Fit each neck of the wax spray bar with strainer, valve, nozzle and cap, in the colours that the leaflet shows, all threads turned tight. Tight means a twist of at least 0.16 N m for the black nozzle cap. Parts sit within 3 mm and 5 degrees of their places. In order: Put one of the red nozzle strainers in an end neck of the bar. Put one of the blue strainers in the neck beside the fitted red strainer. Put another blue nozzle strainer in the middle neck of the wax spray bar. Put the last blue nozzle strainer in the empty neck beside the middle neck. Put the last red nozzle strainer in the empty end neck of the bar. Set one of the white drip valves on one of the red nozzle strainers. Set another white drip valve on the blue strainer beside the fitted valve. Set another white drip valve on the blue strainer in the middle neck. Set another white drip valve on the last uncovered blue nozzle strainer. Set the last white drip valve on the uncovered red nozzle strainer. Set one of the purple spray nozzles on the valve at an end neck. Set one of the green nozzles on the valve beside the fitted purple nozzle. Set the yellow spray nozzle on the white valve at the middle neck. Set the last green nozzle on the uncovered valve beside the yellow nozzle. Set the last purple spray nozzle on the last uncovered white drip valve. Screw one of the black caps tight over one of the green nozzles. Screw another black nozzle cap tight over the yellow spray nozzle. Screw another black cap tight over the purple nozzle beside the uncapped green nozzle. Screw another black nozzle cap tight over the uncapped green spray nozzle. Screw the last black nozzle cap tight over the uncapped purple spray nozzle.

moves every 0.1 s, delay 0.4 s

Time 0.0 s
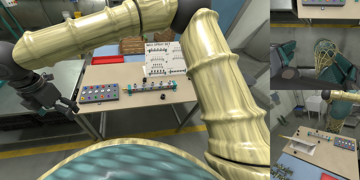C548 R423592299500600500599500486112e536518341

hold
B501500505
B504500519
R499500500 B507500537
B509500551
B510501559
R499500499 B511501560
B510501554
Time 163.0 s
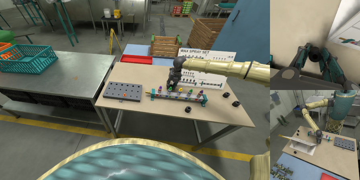C548 R572657400500600500599500486031e650564313

hold
R499496500
R499491499
R497478493
R494465487e507487490
R491457482
R489456479
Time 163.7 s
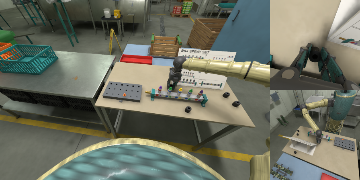C548 R572656400500600500599500486031e650563313

R489457477
R488458475
R487459472
R486466470
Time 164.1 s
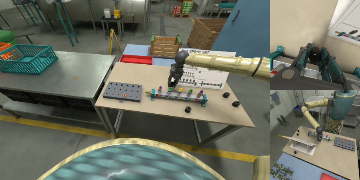C548 R569641394500600501599500486031e653556308

R487491474e505498493
R490515480
R495523489
R499518497
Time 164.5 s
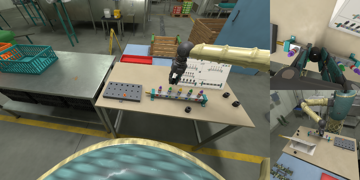C548 R564623383500600501599500486031e655547302

R499513499
R499508500
R499504500
hold
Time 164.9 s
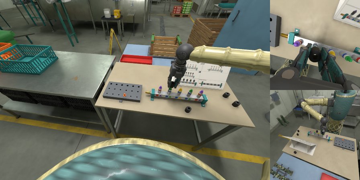C548 R561627375500600500599500486031e656550302

hold
hold
hold
R500500500
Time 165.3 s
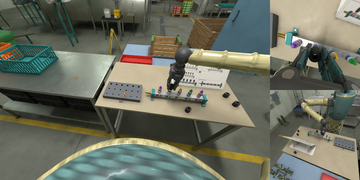C548 R561631375500600500599500486031e656551303

R499501500
R499503500
R499504500
R499505500
R500505499
R500505499
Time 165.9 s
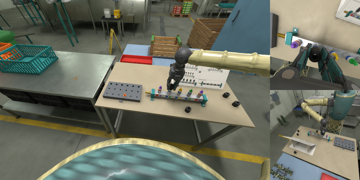C548 R561631375500600500599500486031e656552303

R499505500
R499505500
R500505500
R500505500
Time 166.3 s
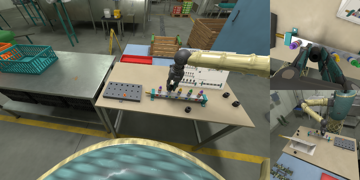C548 R561633375500600500599500486031e656553303

R500505500
R500505500
R500505500
R499503500
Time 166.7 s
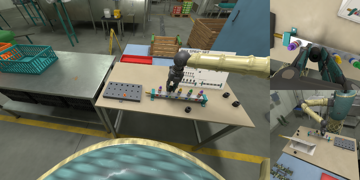C548 R561636375500600500599500486031e656553304

R499500500500500500500
hold
hold
hold
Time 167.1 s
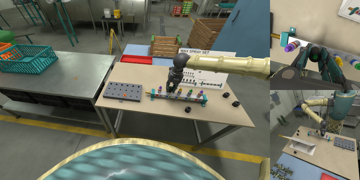C548 R561638375500600500599500486031e656554304

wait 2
R499500500500521501500
R499501500500542501500
R499501500500549501500e500498499
R499501500500550501500
R499501500500550501500
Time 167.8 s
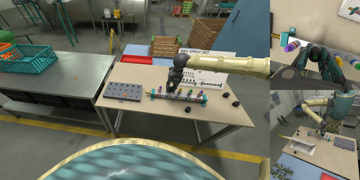C548 R561638375500600500596500473031e656553304

R499501500500549501500e500499500
R499501500500549501500
R500501500500549501500
R500501499500550501500e500499499
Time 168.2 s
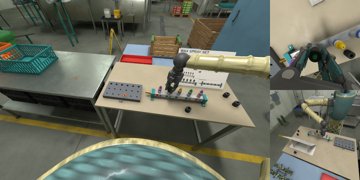C548 R561637375500600500551500414031e655551304

R499501499500550501500
R499501499499549501500
R499501499499549501500e500500500
R499501499500549501500
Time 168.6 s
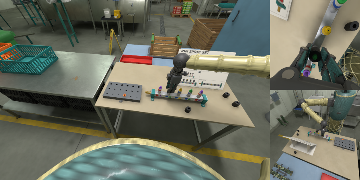C548 R561638375501600501478501402031e655550304

R499501499499549501500
R499501499499550501500
R499501499500550501500e500498499
R499501499500549501500
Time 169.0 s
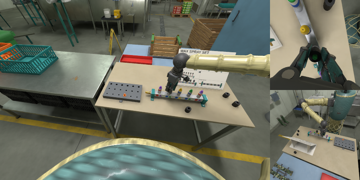C548 R561638375501600501417501444031e654549304

R499501499499549501500
R499501499500550501500e500498499
R499501499500550501500
R499501499500549501500
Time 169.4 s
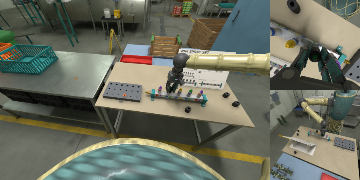C548 R561638375501600500401501517031e653546305

R499501499500549501500e500497499
R499501499500550501500
R499501499500550501500
R498501499500548501500e500498499
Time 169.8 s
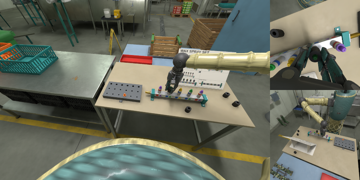C548 R561638375501600500440501580031e652544305

R498501500500532501500
R499501500500512501500
hold
hold
